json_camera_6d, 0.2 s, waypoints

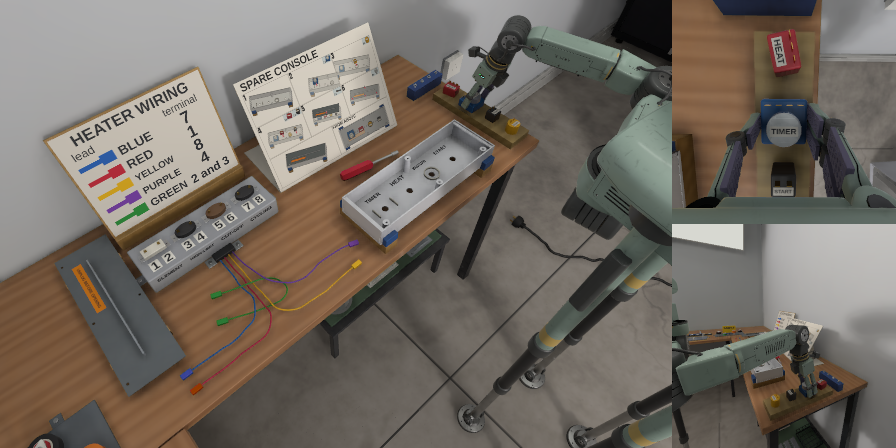R 413 -378 1382, -15 41 90, 75 -54 37, 55. Base. Camera 960, -2 -59 -81
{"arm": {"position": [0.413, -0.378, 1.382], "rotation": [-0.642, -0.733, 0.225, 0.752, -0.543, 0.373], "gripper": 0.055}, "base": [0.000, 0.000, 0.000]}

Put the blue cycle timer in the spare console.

{"arm": {"position": [0.412, -0.386, 1.371], "rotation": [-0.641, -0.734, 0.225, 0.752, -0.543, 0.373], "gripper": 0.045}, "base": [0.000, 0.000, 0.000]}
